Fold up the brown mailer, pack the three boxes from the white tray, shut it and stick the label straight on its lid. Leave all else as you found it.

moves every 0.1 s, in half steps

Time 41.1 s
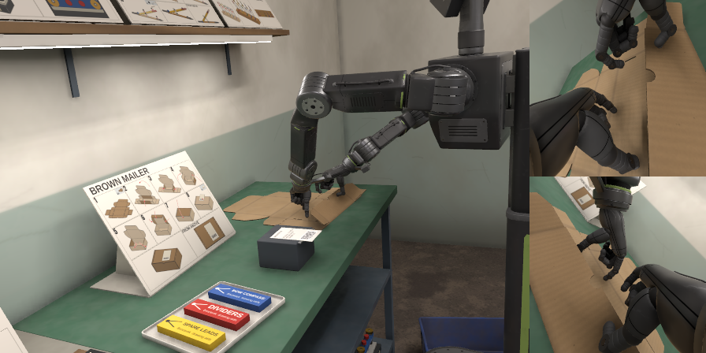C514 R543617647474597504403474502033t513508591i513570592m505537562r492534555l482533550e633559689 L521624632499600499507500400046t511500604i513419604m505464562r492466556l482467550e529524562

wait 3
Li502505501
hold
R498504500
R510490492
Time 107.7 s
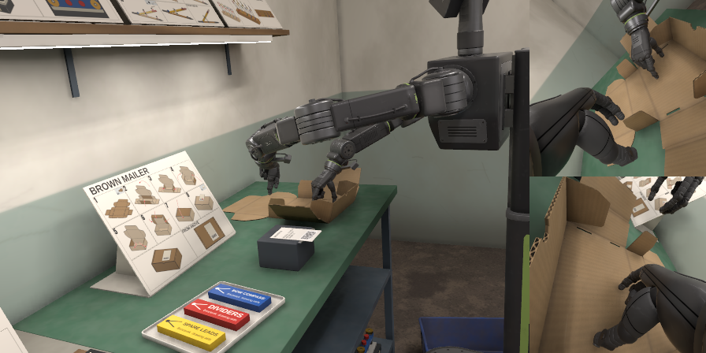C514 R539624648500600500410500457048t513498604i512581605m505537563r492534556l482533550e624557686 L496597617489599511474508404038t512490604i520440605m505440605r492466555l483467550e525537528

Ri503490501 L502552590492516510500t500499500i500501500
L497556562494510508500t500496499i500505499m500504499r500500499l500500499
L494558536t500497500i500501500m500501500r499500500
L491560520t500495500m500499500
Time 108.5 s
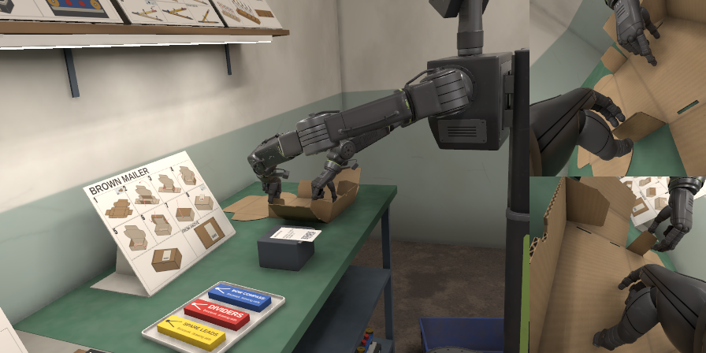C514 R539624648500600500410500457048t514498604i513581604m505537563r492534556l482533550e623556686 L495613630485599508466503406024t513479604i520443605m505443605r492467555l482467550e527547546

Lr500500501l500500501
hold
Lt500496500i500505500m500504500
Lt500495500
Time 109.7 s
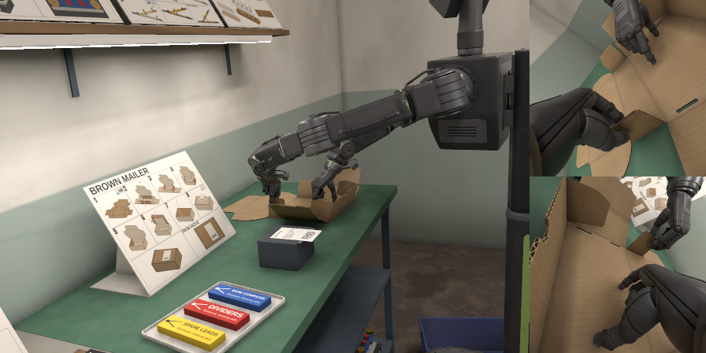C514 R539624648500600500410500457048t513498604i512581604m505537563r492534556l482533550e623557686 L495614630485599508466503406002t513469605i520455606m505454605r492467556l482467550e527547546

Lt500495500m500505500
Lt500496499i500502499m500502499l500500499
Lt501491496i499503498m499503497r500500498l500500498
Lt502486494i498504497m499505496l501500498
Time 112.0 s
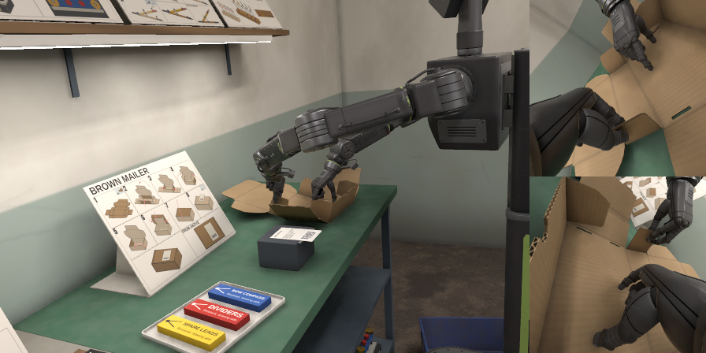C514 R538624648500600500410500457048t514498604i513581604m505537563r492534556l482533550e624556686 L499611627482598510466503406000t511469605i520459605m505456605r492465547l482465543e526543540

L547488472504500506500
L549494470504500504500
L551502470504500504500e496472462
L549510472502500504500e498472468
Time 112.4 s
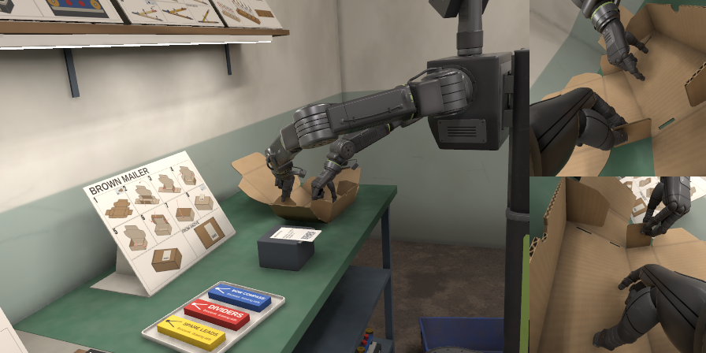C514 R538624648500600500410500457048t513498604i513581604m505537563r492534556l482533550e623557686 L506609623478597512466504406000t510468604i520459605m505456605r491464547l482465543e525539532

L549518474502500504500
Ri502490502 L545522476500496500500t508484494m499506497
L539524484498488490500
L530524491495480478500
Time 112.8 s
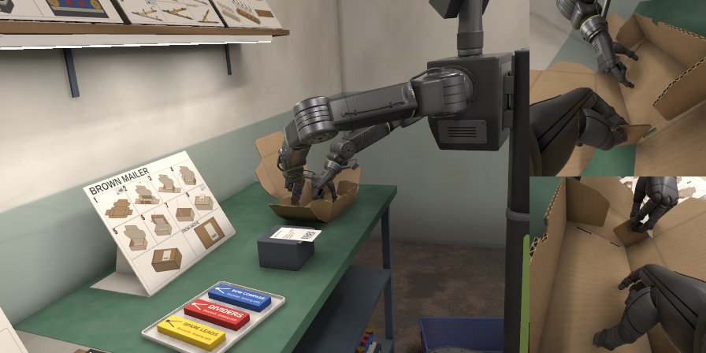C514 R539624648500600500410500457048t513498604i513581605m505537563r492534556l482533550e624557686 L513611619477596513468505405000t510468604i520459605m505456605r491464547l482465543e525535528

L520522499489474471500
L514518503486470467500
L506512506484468465500
L502508506485472469500
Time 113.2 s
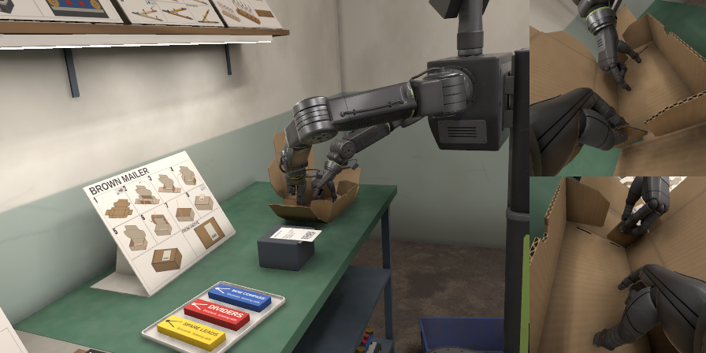C514 R539624648500600500410500457048t513498604i513581605m505537563r492534556l482533550e624557686 L517614619492600504484503401000t510468604i519459605m505455605r491464547l482465543e525536531

Ri501491501 L502506506
Lt509484494
hold
hold
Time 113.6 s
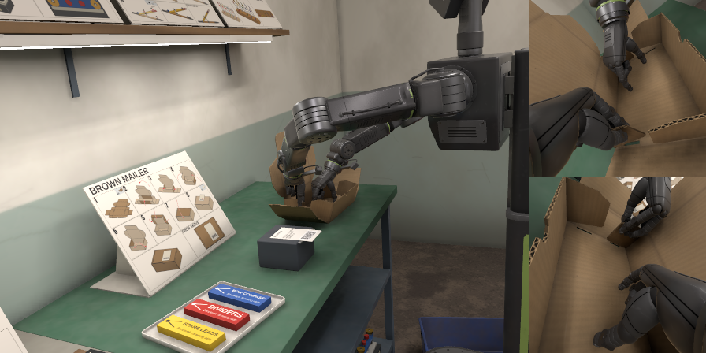C514 R539624648500600500410500457048t513498604i512581605m505537563r492534556l482533550e624557686 L517614620499600500492500400000t510468604i519459605m505455605r491464547l482465543e525536532

L500510500
L500514500498500498500t510476489i498507497m500512494r500500501
L498518500t511466480i496513493m499517490
L498522500t511465479
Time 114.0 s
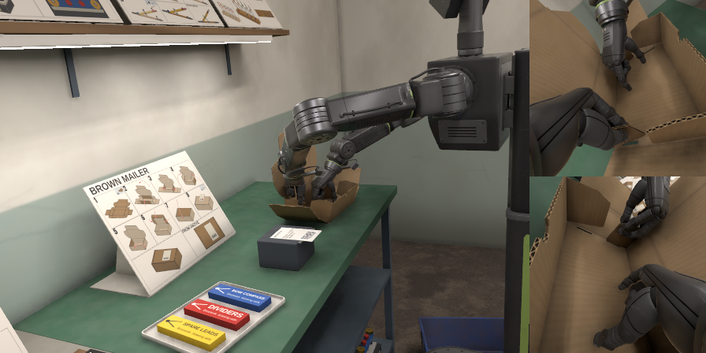C514 R539624648500600500410500457048t513498604i512581605m505537563r492534556l482533550e623557686 L517615619500600500491500400000t511467604i520459605m506456605r491464547l482465543e525537533

L498524500i496514492m497518489r500499500
Ri502490502 L496526500i495515492r500499499
L494524500
hold
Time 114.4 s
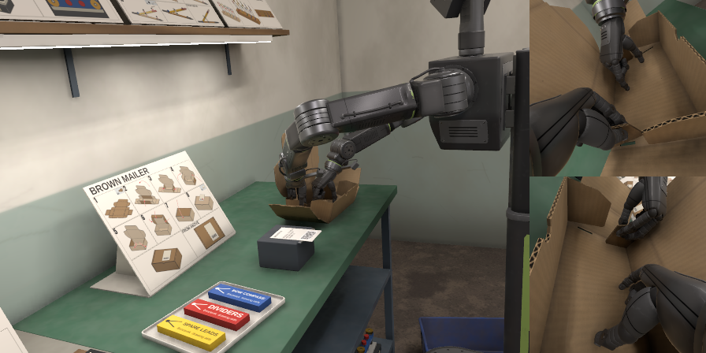C514 R539624648500600501410500457048t512499604i512582605m505537563r492534556l482533550e623557686 L518616619500600501491501400000t512466604i520459605m506456604r491464547l482465543e525538533

hold
R502520500t500507502i503492503 Lt506467481i495516492m498517491
R504500502t500505502i503494503
R508466502t500504502
R510428502t500502501i503495501 L492520500
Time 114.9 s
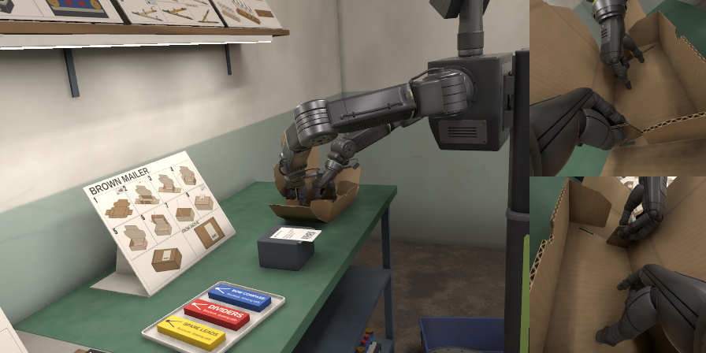C514 R540624648500600500410501457044t512502605i513580606m505537563r492534556l482533550e624556687 L518616620500600501491501400000t511466604i520459605m505456604r491464547l482465543e525538533

R514392507t500491499i501505499e521442531
R521380511t501487498i499511497
R539390528t501488498i498513497
R556410547
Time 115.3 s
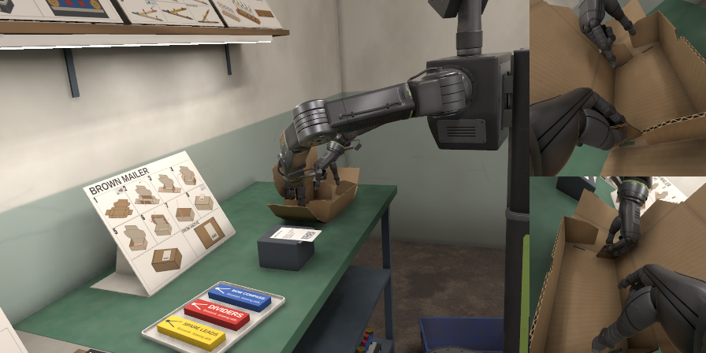C514 R543606650500600500410500457056t513492604i514585605m505537563r492534556l482533550e629547692 L517616620500600500492500400000t510466604i520459605m505456605r491464547l482465543e525538533

R573432570
R586448584i499502499
R592460590498502500500
R594468589496504502500
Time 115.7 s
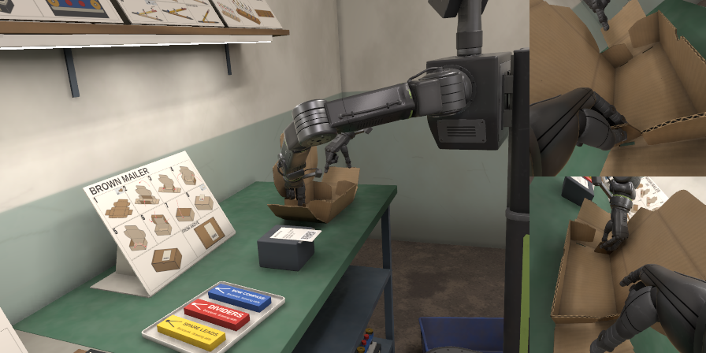C514 R556596662499600500410499457061t513490603i513589604m505537563r492534556l482533550e645541698 L517616620500600500492500400000t510466604i520459605m505456605r491464547l482465543e525537533

R594482583490510508500
R591494574483516511500
R589506568479522517500
R585514562475526519500
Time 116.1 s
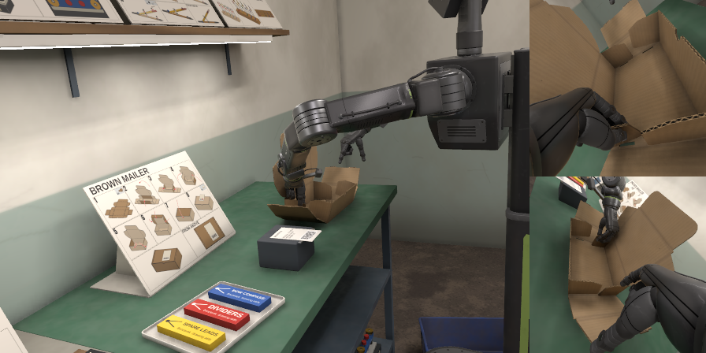C514 R571594674493599493407491464061t513490603i513589604m505537563r492534556l482533550e666539699 L517616620500600500492500400000t510466604i520459605m505456605r491464547l482465543e525538533

R581518558473526521500
R576518552475526521500
R560516541479522517500
R545512530485518511500
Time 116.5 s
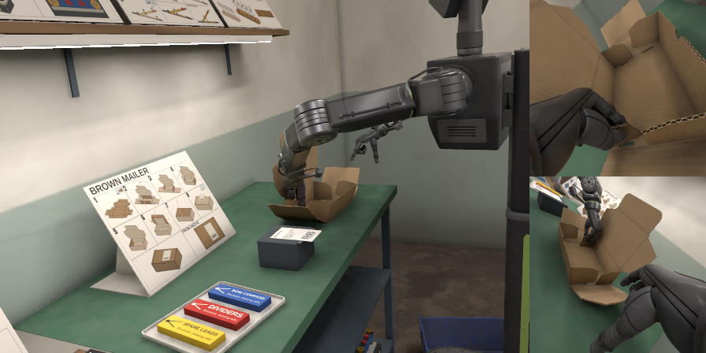C514 R583596683479596481405475480061t513490603i513589604m505537563r492534556l482533550e683537696 L517616620500600500492500400000t510466604i520459605m505456605r491464547l482465543e525538533

R525508517492510506500
hold
hold
hold
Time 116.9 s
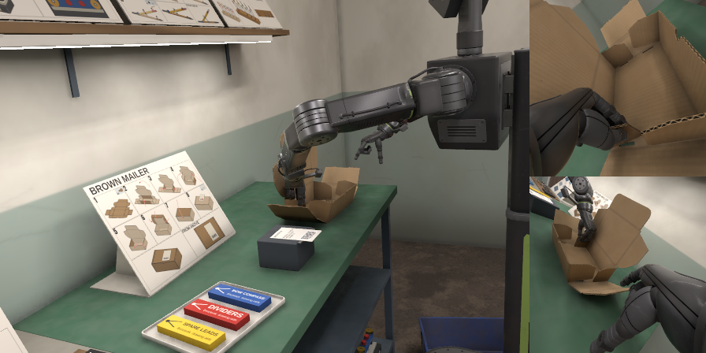C514 R586597685476595478405472485061t513490603i513589604m505537563r492534556l482533550e687536695 L517616620500600500492500400000t510466604i520459605m505456605r491464547l482465543e525538533

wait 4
R500498496
hold
hold
hold
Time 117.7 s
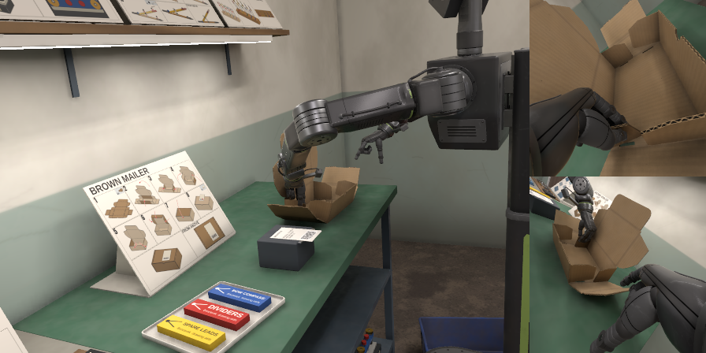C514 R586597685476595478405472485061t513490603i513589604m505537563r492534556l482533550e687536695 L517616620500600500492500400000t510466604i520459605m505456605r491464547l482465543e525538533

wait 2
Ri501500500m500500501
Ri503500501m499501513
Ri505500501m499513531
Ri506500501m500540540
Rm501550529
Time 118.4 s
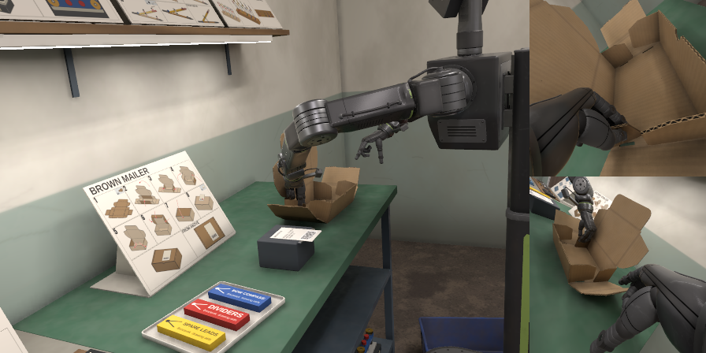C514 R586597685476595478405472485067t513490603i517589604m504548593r492534556l482533550e687536695 L517616620500600500492500400000t510466604i520459605m505456605r491464547l482465543e525538533

Rm501537512
Ri501500500m501521501
hold
hold
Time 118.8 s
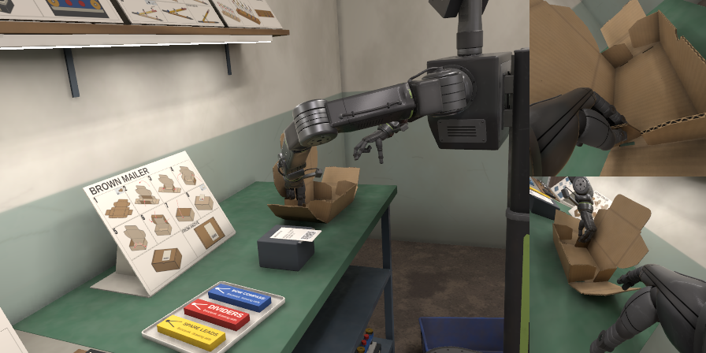C514 R586597685476595478405472485081t513490603i520589604m505587605r492534556l482533550e687536695 L517616620500600500492500400000t510466604i520459605m505456605r491464547l482465543e525538533

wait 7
R498500500500502500500t500502501i500498501m500498500
R498502500498506502500
R498504500498510502500
R498510500494520504500m500499500
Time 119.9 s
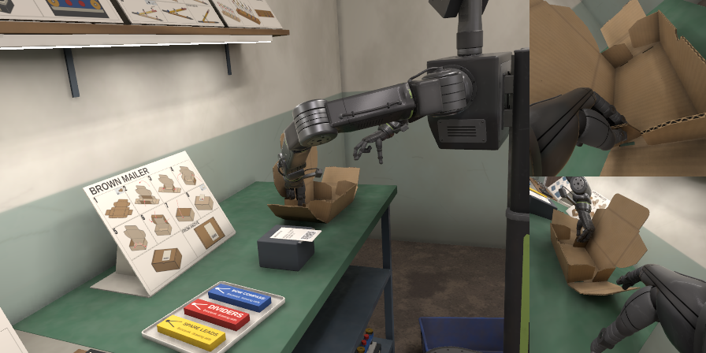C514 R586597685475594478405472488081t513491604i520587605m506588605r492534556l482533550e687536695 L517616620500600500492500400000t510466604i520459605m505456605r491464547l482465543e525538533

R498512502492530506500
R498514502492532508500
R498512502492530508500
R498510500494528506500
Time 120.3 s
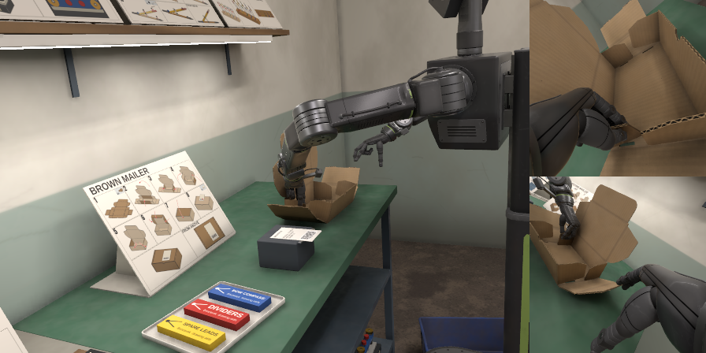C514 R586599686468592479405468505081t513492604i520587605m505587605r492534556l482533550e689535694 L517616620500600500492500400000t510466604i520459605m505456605r491464547l482465543e525538533

R498510496492526506500
R498508496492526508500
R498510498492526508500
R498510500492528508500e512524491
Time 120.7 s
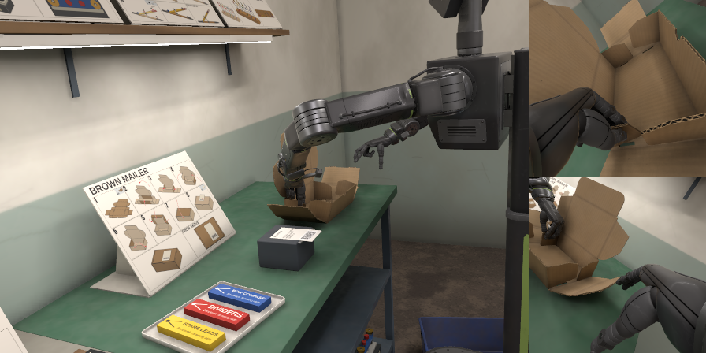C514 R586601685463591480408466518081t513492604i520587605m505587605r492534556l482533550e690537693 L517616620500600500492500400000t510466604i520459605m505456605r491464547l482465543e525538533

R496512502492534508500
R496512502490540510500
R496514502489544512500
R496514502487546513500
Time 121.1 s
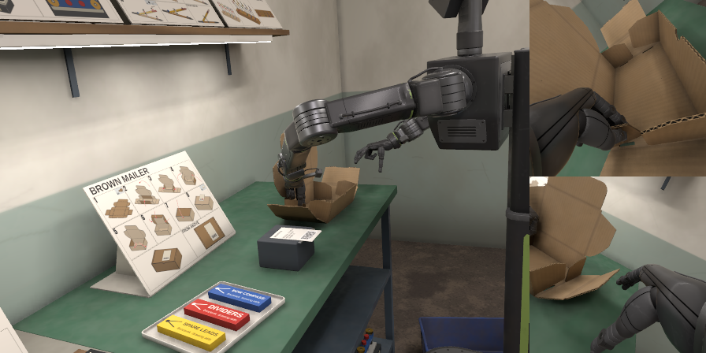C514 R586603686455587483416464540081t513492604i520587605m505587605r492534556l482533550e692542691 L517616620500600500492500400000t510466604i520459605m505456605r491464547l482465543e525538533

R496516502487546513500
R496516500487546513500t500502500i500498500m500498500
R496520498487544511500t500507501r500500499l501500499
R494526494490540510500t500501500r501500500l501500500
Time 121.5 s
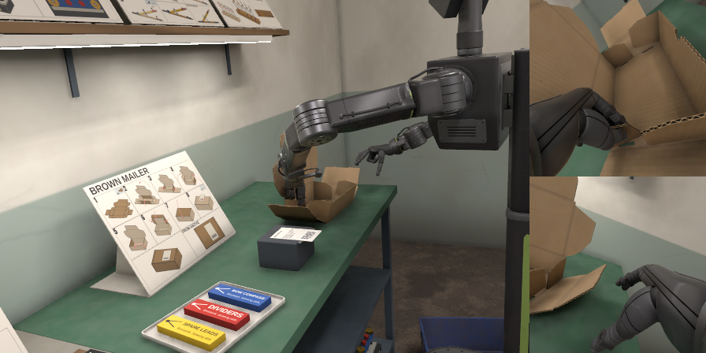C514 R585605686446583489430462560080t513493604i520585606m505586605r492534556l482533550e693550689 L517616620500600500492500400000t510466604i520459605m505456605r491464547l482465543e525538533

R489538485490532506500r501500500
R483548475492522504500r500500501
R481548473494512500500r499500500
R481540471t500499500i500505499m500501500
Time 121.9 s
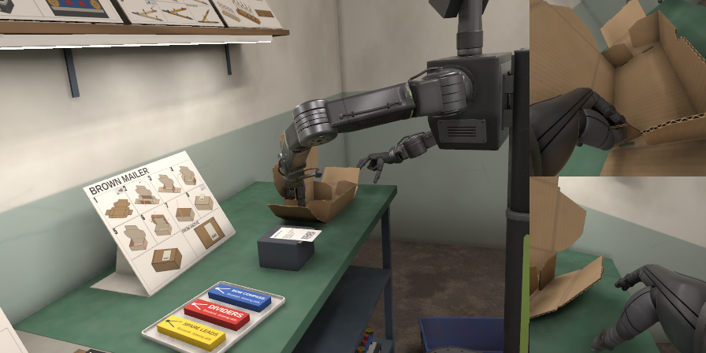C514 R583611684441581494442463573078t513494604i519581607m505586605r492534556l483533550e691562684 L517616620500600500492500400000t510466604i520459605m505456605r491464547l482465543e525538533

R478516465502504502500
R474496455506504504500t500498500i500505499m500502500
R471482447510504506500t500499500m500501500
R469476442510504506500t500499500i500502500m500501500
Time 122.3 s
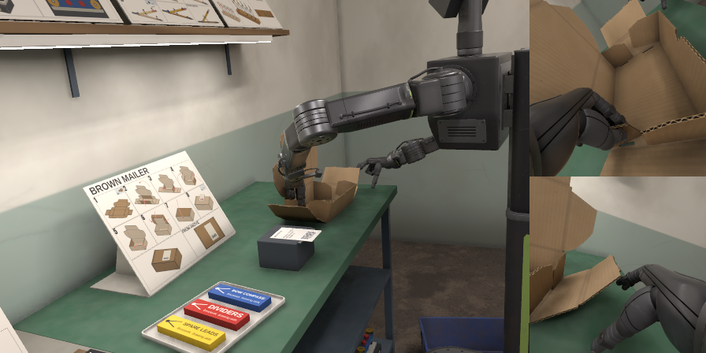C514 R579613677440580497445461574081t513491604i519586605m505587605r491534556l482533550e689569681 L517616620500600500492500400000t510466604i520459605m505456605r491464547l482465543e525538533

R467476442510504506500m500501500
R467480442510504506500t500499500i501502499e469550473
R467482444508504506500i501502500m500501500
R467484444508504506500
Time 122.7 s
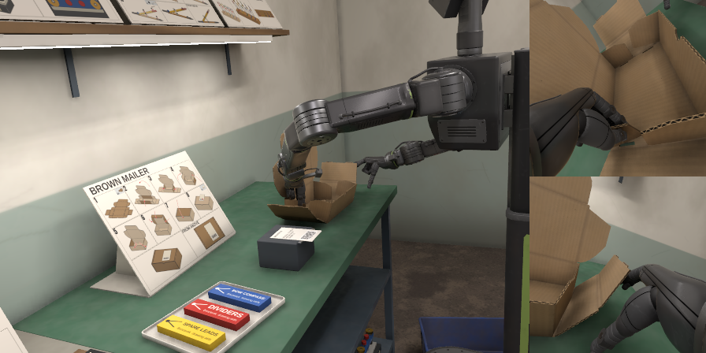C514 R574610668437577503449455573081t513491604i520588604m506588605r491534556l482533550e684578676 L517616620500600500492500400000t510466604i520459605m505456605r491464547l482465543e525538533

R469488446508504504500
R468492448510506502500
R470496453510506500500
R470498457512508501500t500503501i500498501m500497500
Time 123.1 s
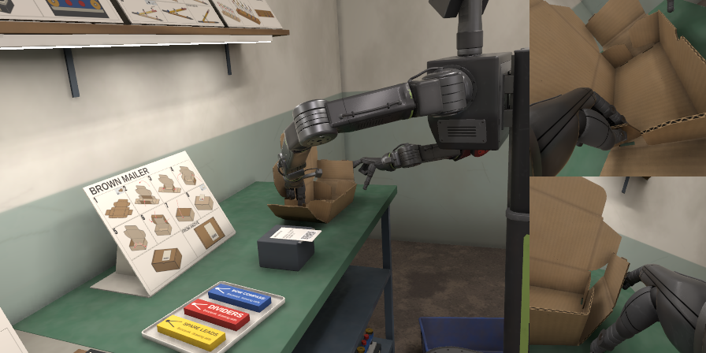C514 R569608660436576509452451572081t513491604i520588605m506588605r491534556l482533550e678586669 L517616620500600500492500400000t510466604i520459605m505456605r491464547l482465543e525538533

R474498467518510503500t500507502m500499500
R477498479524514505500t500513503i500495502m500496501r500500498l500500498
R479500487530516507500t500524503i500489503m500490501
R478498491534520510500t500522501i500489502r500500497
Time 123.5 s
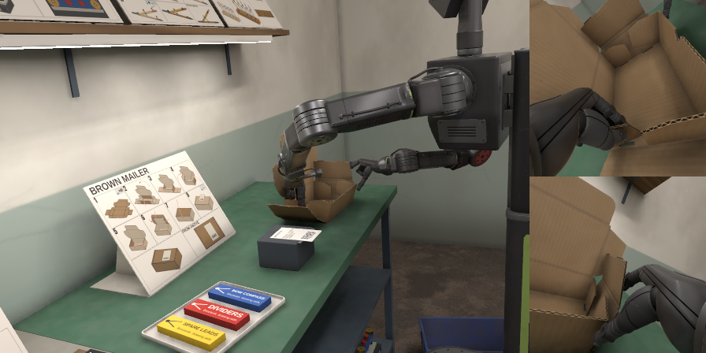C514 R566607656435572523458441569068t513503607i519584606m505583606r491534554l482533549e673593662 L517616620500600500492500400000t510466604i520459605m505456605r491464547l482465543e525538533

R478500491538522510500t501528498i500485502m500486499l501500498e474542425
R478500491538520508500t501524496i500484501m500489499r500500498e480542415
R481502485534506504500i500485501m500489498r500500498l501500498e491526441
R483502479528490499500t502511496i500489499m500487497l500500499
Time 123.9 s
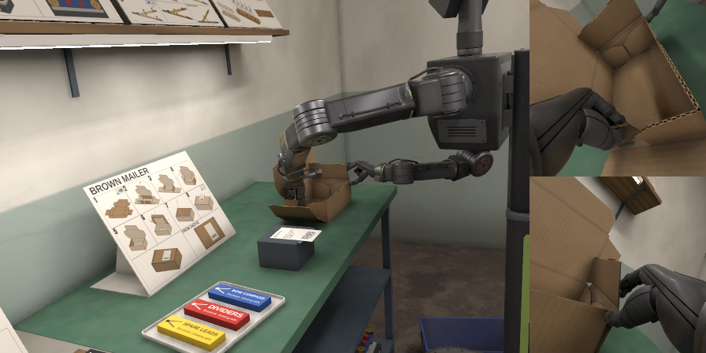C514 R563607656435564541468428561032t512526605i519571608m505570605r492533552l483533547e669599651 L517616620500600500492500400000t510466604i520459605m505456605r491464547l482465543e525538533

R487504481520480495500t501496501i500503500m500501501r500500501l500500501
R487506483512476491500t503491502i500507499m500508501
R487508485509476488500t503490503i501507500m500512502
R489510485505474486500t501495501i501502500m500505500
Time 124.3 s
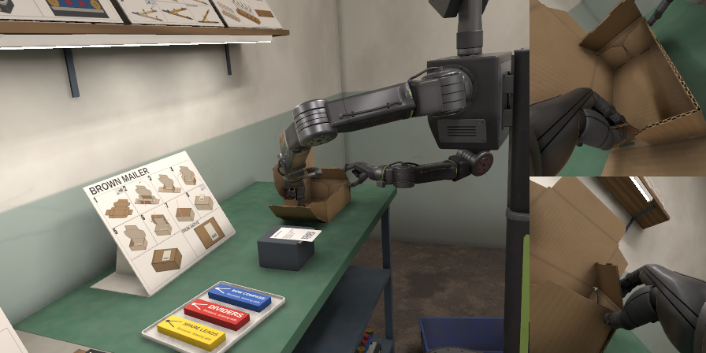C514 R561607653433561542459422548040t512522606i517577607m505571606r492533553l482533548e670598653 L517616620500600500492500400000t510467604i520459605m505456604r491464547l482465543e525538533

R488514489497468478500t500497500i501499500m500503500
R490516492491464474500t500495499i502501500m500505500
R492514494493472478500t500495500
hold
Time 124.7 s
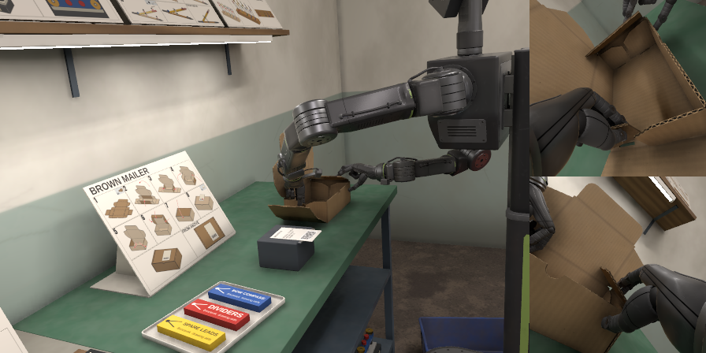C514 R560609651434570529443429541051t512517606i518582606m505578606r492533553l482533548e671594659 L517616620500600500492500400000t510467604i520459605m505456604r491464547l482465543e525538533

hold
Ri502496501
R496502498498498498500
Ri502495502m501497501
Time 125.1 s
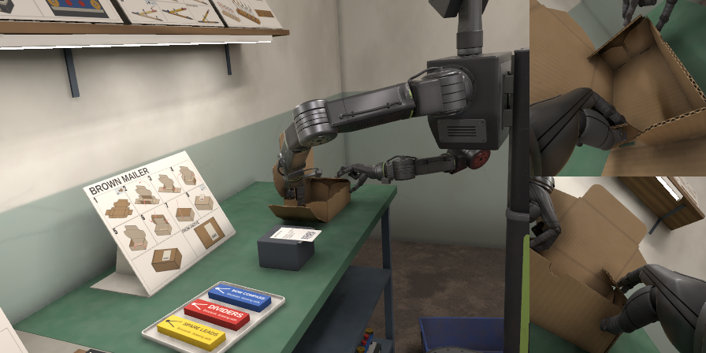C514 R560610651435571527441430540054t512515606i518583606m505580606r492533553l482533548e671594661 L517616620500600500492500400000t510467604i520459605m505456604r491464547l482465543e525538533

Ri502494502
hold
R498504500i502494501m501497500
Rm501497500
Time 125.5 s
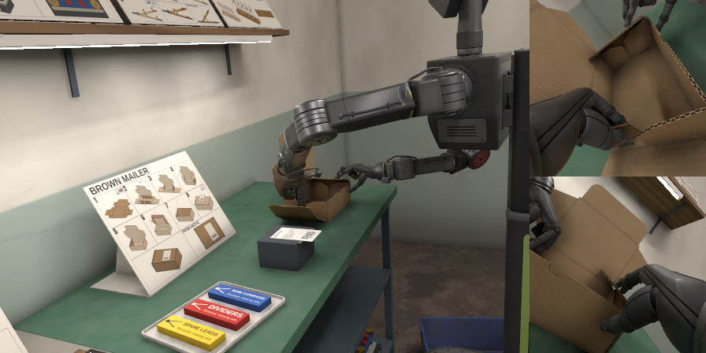C514 R559610651435571526440431540052t512515606i519581607m505578606r492533553l482533548e671594661 L517616620500600500492500400000t510467604i520459605m505456604r491464547l482465543e525538533

Ri501494501
hold
Rm500497500
Ri500494501
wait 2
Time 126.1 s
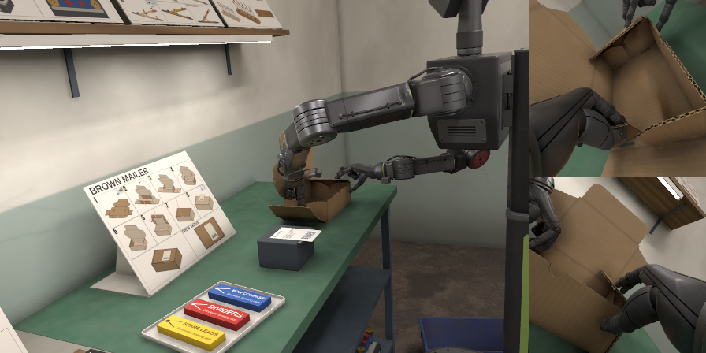C514 R559610651435571526440431540052t512515606i520580607m506578606r492533553l482533548e671594661 L517616620500600500492500400000t510467604i520459605m505456604r491464547l482465543e525538533

Ri500494501
R496502504496490490500t500488498i500504499m500500499r500500503l500500502 L500516496498498500500
R493500512487468475500t500493498i500505499m500501499e492452578 L496512498498494498500
R493496518480450459500t501492499i500501499m500497499r500501502 L494506500498492498500
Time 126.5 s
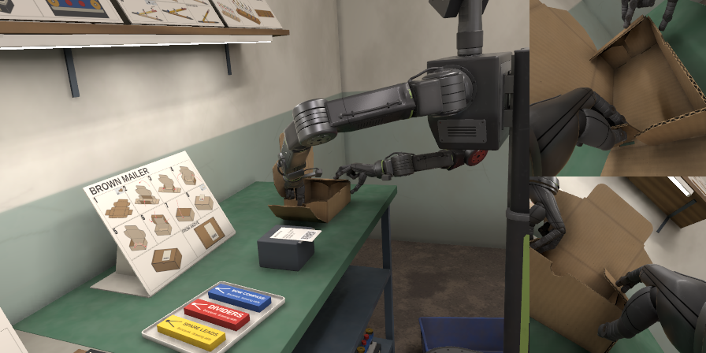C514 R559610651438576518432436537063t512508605i519585606m505581605r492533555l482533549e671592665 L517616620500600500494500400000t510466604i520459605m505456605r491464547l482465543e525537533

R497492520476446449500t501498500i500498500r500501499l500500499 L490502502
R501492516481444447500 L488498503
R505494516488434453500r500500498 L486494503500498500500
R505496518494426460500t500503500i500497500m499493501r500500498l500501499 L490492502
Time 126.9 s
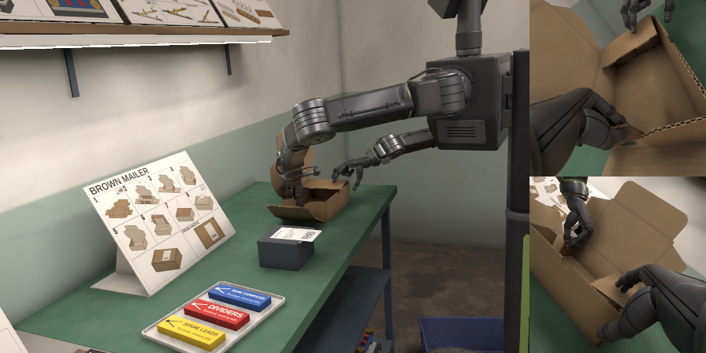C514 R559610653460591494409461513062t513506605i519582606m506579604r492534554l482533548e666575684 L515615621501600500496500400000t510466604i520459605m505455605r491464547l482465543e525537533

R507494522496424466500t500505500m499492501l500501499 Le500496504
R503494524497428472500t500506499i500496500m499491500r500501498l500501498
R499494526499434480500t500507499i500496500m500491499
R493496526499440486500t500507499i500495500e441416529 Lm498518489
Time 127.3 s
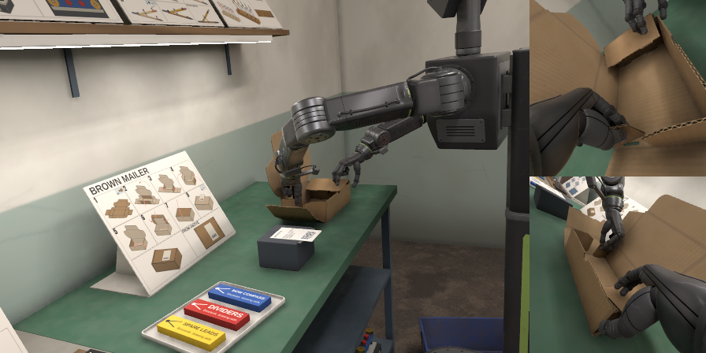C514 R560610655480596480407475474049t513513605i519576606m505572604r492535552l482534546e658553696 L515614621501600500496500400000t510466604i520459605m505455605r491464547l482465543e525536533

R489496527500440490500t500502500i500497500m500496500l501500500
R485498521500436492500t500496500i500497500m499499501r500500502l501499502
R483498513498434496500t500491500i501498499m499500501
R482500505494438500500t499494500i501496499m499499501l500499503
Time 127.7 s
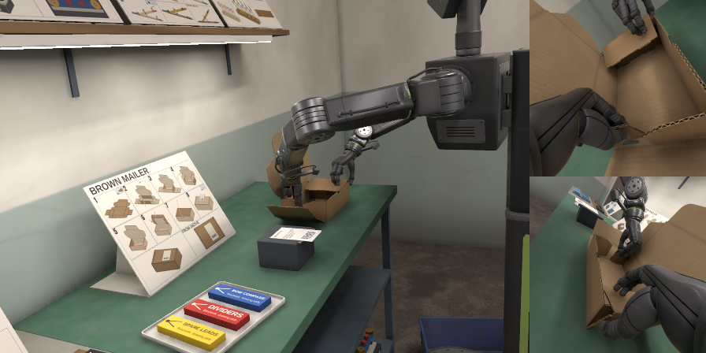C514 R558610659492597476420479444050t513510604i520572606m506572605r492535553l482533548e650550697 L514614621501600500496500400000t510466604i520459605m506455605r491464547l482465543e525536533

R482502501494442502500m500498501r500500502
R482502497494444504500t500502500m500500501r500499502
R484502495496454504500i500499500m500499500
R488504493496468504500t500508499i499496500m500497499r500499500
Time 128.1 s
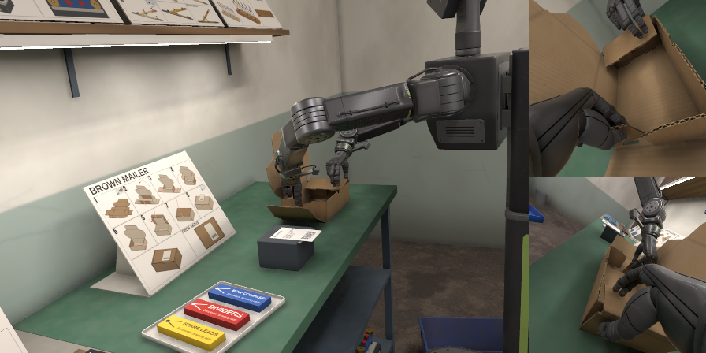C514 R555610659497596471440476424048t513510604i520570605m506572605r492534555l482533550e641555693 L514614621501600500496500400000t510466604i520459605m506455605r491464547l482465543e525536533

R490506494498480502500r500500498l500500499
R492506494498486502500l500501498
R492506492502492500500t500507500i500497500m500495500
R494506490506496496500i500497500m499494500
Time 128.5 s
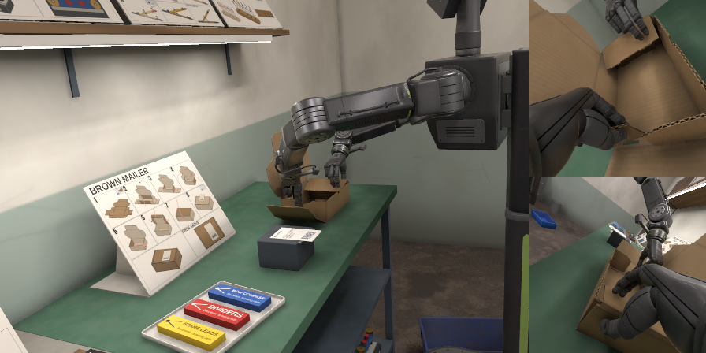C514 R554611658499595470446474420042t513514604i519566605m506570605r492534553l482533548e636557691 L514614621501600500496500400000t510466604i520459605m506455605r491464547l482465543e525536533

R496506492508500494500i500497500
R498504494t499505500i500497500m500494500 Li495514492m497518488
Rt499506499i500497500m500495499
Rt500507499m500495499r500500499
